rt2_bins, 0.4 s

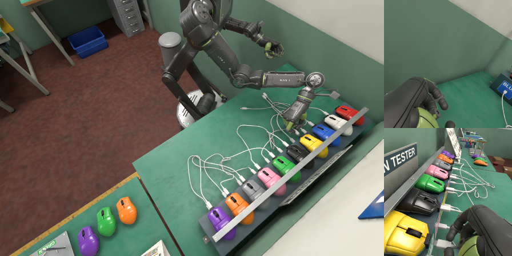R 578 -369 102, 36 -35 -86, -63 -78 5, 2, tips 14 34 106, 18 58 109, 6 45 63, -10 43 56, -22 42 51. L 403 72 90, 50 -72 -48, -82 -57 0, 9, tips 18 -29 107, 17 -64 108, 6 -43 74, -10 -41 66, -22 -39 59. Base. Camera 358 -887 855, -24 42 -87, 91 41 -5

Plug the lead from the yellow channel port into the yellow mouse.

0 133 125 129 127 128 129 255 128 128 128 128 128 128 128 128 128 128 128 128 128 128 128 128 128 128 128 128 128 231 128 128 128 128 128 128 128 128 128 128 128 128 128 128 128 128 128 128
